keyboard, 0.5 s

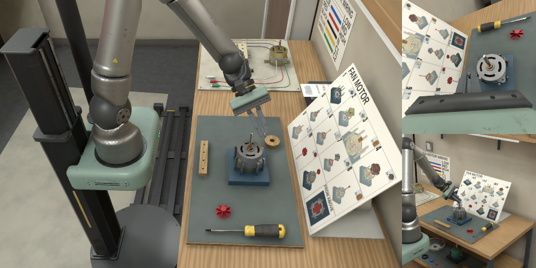R 170 664 697, 40 67 -62, -91 39 -17, 8. Base. Camera 802, -1 69 72, 100 2 0

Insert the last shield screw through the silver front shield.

> a67 f18 w4 k24 q16 j13 x8
